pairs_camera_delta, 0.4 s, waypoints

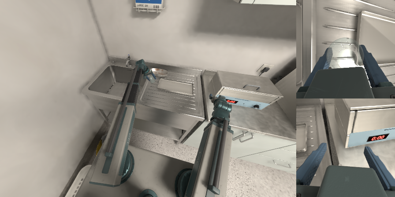R 524 -7 750, 47 -24 85, 84 42 -35, 80. L 43 -201 1023, 45 38 81, 89 -20 -40, 57. Camera 738, 0 -63 -77

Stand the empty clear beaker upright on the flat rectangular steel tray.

R: position x=+0 y=+0 z=+0 rotation rx=+0.1 ry=+0.0 rz=+0.0 | L: position x=+92 y=-6 z=-10 rotation rx=+22.5 ry=-4.6 rz=+17.4 grip=-5
